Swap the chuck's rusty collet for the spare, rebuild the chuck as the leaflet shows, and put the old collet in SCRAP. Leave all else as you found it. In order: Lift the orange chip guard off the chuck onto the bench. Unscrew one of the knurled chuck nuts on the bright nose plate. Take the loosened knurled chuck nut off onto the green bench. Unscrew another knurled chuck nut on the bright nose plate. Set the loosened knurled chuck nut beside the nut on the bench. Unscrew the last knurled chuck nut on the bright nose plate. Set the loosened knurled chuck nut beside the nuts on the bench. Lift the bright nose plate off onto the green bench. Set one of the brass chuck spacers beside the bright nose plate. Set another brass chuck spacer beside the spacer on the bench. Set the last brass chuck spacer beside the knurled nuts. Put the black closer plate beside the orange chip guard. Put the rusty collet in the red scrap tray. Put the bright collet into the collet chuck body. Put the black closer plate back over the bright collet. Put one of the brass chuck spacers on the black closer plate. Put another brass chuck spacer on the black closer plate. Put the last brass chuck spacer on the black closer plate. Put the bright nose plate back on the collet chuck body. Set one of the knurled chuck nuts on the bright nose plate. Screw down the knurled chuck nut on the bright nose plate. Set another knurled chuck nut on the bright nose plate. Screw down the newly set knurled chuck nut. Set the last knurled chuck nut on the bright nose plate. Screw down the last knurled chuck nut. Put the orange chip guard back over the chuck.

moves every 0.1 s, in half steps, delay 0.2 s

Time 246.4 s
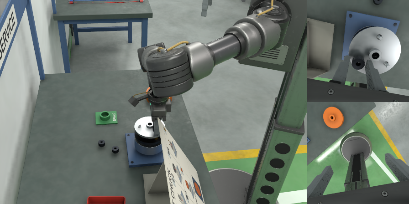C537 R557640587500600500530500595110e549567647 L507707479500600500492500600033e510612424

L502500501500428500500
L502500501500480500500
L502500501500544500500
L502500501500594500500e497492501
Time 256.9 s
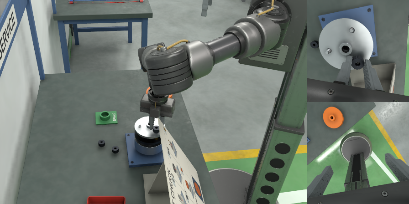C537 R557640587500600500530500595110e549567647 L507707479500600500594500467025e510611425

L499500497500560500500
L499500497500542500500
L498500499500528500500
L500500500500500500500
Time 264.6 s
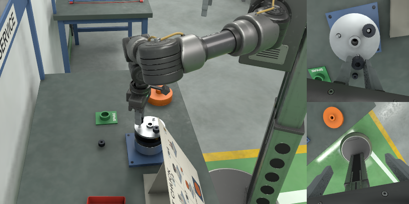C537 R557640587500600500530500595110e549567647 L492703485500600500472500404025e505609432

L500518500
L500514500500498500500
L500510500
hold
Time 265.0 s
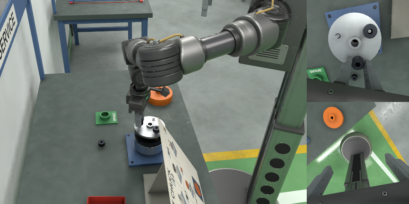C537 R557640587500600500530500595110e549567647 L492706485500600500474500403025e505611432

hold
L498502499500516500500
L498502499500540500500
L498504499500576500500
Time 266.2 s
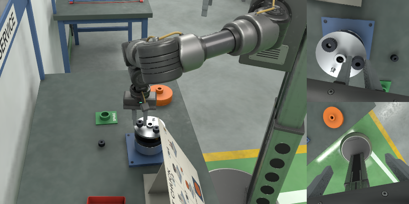C537 R557640587500600500530500595110e549567647 L492707485500600500400500502024e504609433

L498504499500628500500
L498504499500628500500
L497504501500628500500
L497504501500626500500e496492507
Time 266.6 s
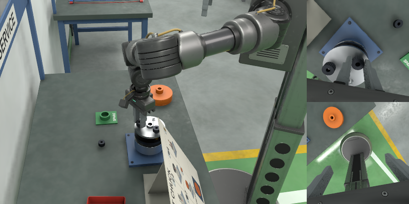C537 R557640587500600500530500595110e549567647 L492707485500600500445500584024e504607434

L497504501500628500500
L498504499500628500500
L497504501500628500500
L498504499500628500500e501508498
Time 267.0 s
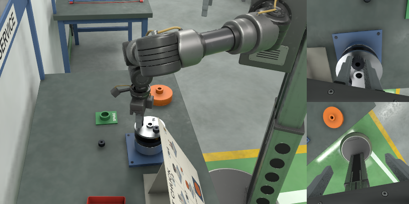C537 R557640587500600500530500595110e549568647 L492707485500600500518500598024e503606435

L498504499502628501500
L498504499502628501500
L498504499500628500500e496494507
L497504501500628500500
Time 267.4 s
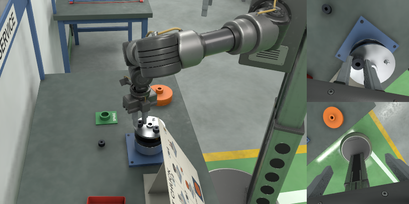C537 R557640587500600500530500595110e549568648 L492707485500600500587500550024e504606434

L497504501500628500500e500508500
L497504501500626500500
L498504499500620500514
L498504499500576500508
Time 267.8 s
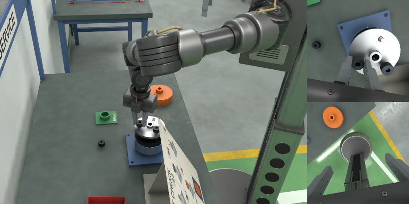C537 R557640587500600500530500595110e549567647 L492707485500600500589500455024e504606434

L498504499500522500500
L497504501500454500500
L500500500500404500500
L500498500500376500500e502502496
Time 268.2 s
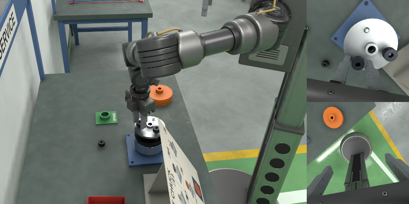C537 R557640587500600500530500595110e549567648 L492707485500600500563500422032e504607434

L502498501500370500500
L501498503500370500500
L503498508502372501500
Re500500500 L503498508500370500500e500506500
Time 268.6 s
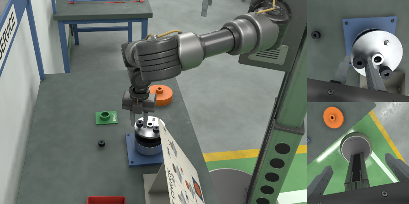C537 R557640586500600500530500595110e549567647 L492707484500600500599500486032e504608433

L502498505500370500500
L500500509502368501500
L500502500500368500500
L501500498500370500500e501506498
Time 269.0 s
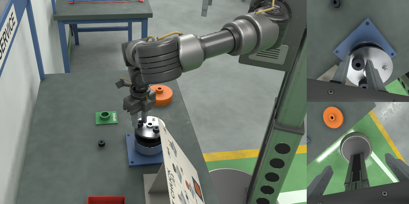C537 R557640587500600500530500595110e549567647 L492707485500600500566500576032e504609433

L500500500500370500500
L500498500500370500500
L500498500500370500500e501504498
L502498501500370500500
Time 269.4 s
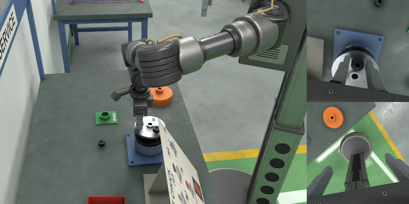C537 R557640587500600500530500595110e549567647 L492707485500600500482500598032e505611433

L502500501500370500500
L500500500500370500500
L500500500500372500500e500502500
L500498500500372500500
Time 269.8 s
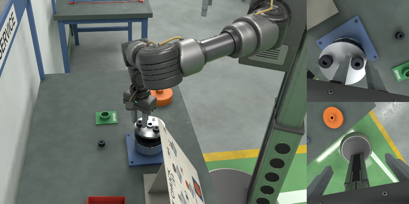C537 R557640587500600500530500595110e549567648 L492707485500600500412500547032e505612432

L500500500500370500500
L500500500500370500500
L500500500500370500500
L500498500500372500500e500502500
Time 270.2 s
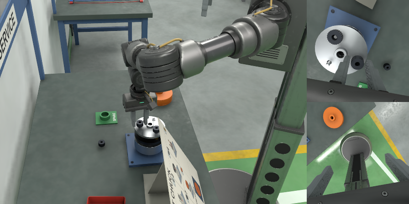C537 R557640587500600500530500595110e549567647 L492707485500600500404500472032e505614431

L500500500500378500484
L502500501500422500500
L502500501501478498500
L500500500501546498500
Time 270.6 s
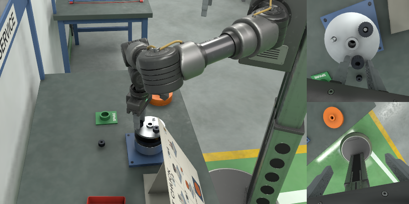C537 R557640587500600500530500595110e549567647 L492707485500600500468500405031e506615431

L500500500500598500500e499494502
L500500500500624500500
L501500498500630500500
L501500498500628500504e496488503
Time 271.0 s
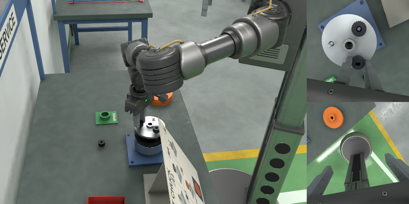C537 R557640587500600500530500595110e549567647 L492707485500600500435500424024e506615431

L499500497500628500500
L499500497500630500500
L499500497500630500500
L498500499500628500500e497490505
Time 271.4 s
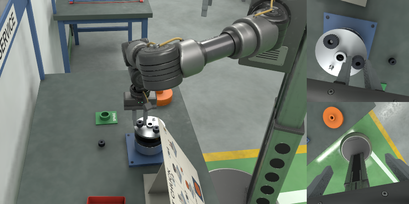C537 R557640587500600500530500595110e549568648 L492707485500600500400500502024e505613432

L496500498500630500500
L496500498500630500500
L496500498500630500500
L496500498500630500500e498492504
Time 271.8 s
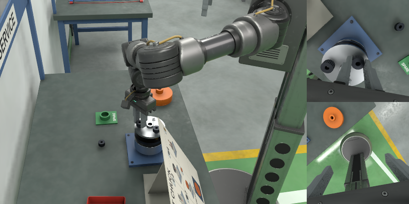C537 R557640587500600500530500595110e549567647 L492707485500600500439500579024e505612432

L496500500500630500500
L496500500500628500500
L496500500502630501500e498488504
L496500500502630501500
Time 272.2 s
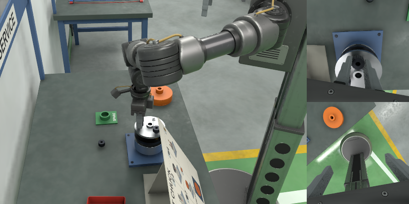C537 R557640587500600500530500595110e549567647 L492707485500600500524500597024e505611433

L497500501502630501500
L496500503500630500500
L496500503500630500500e496490503
L496500503502628501500
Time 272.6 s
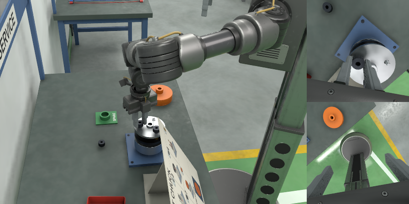C537 R557640587500600500530500595110e548567647 L492707485500600500591500542024e504609433

L498500504502628501500
L499500502500630500500e497490505
L499500502501622498500
L499500502501580498500
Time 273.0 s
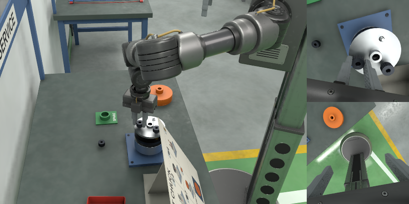C537 R557640587500600500530500595110e548567647 L492707485500600500594500467024e504608434

hold
hold
L499500502500500500500
hold
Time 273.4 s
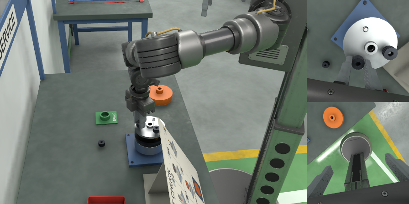C537 R557640587500600500530500595110e549567647 L492707485500600500560500420024e504607434

L499500502500498500515
L499500502500496500509
L499500502500470500500
L502500501500424500500
Re499500502 L503500499500388500500e502504496
L501500498500372500500
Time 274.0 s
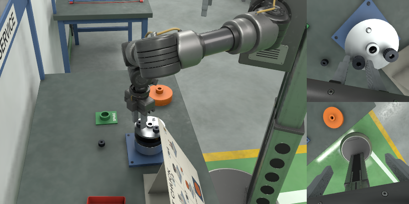C537 R557640587500600500530500595110e549567647 L492707485500600500571500429033e504607434

L500498500500370500500
L500500500500370500500
Re500500500 L500500500500370500500e502504496
L500500500500372500500
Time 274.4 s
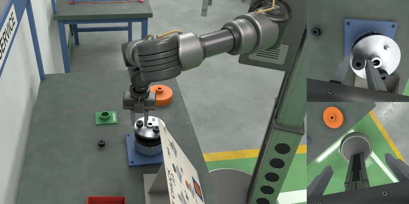C537 R557640587500600500530500595110e549567647 L492707485500600500600500508033e504608434

L499498502499372502500
L502500501499372502500
L502500501500370500500e501506498
L500500500500370500500
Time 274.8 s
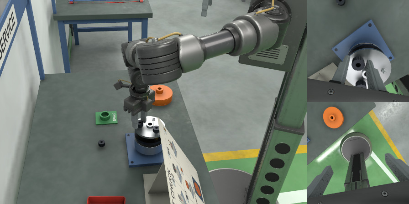C537 R557640587500600500530500595110e549567647 L492707485500600500557500582033e504610433

L500498500500372500500
L500500500500372500500
L501500498500372500500e501504498
L500500500500370500500
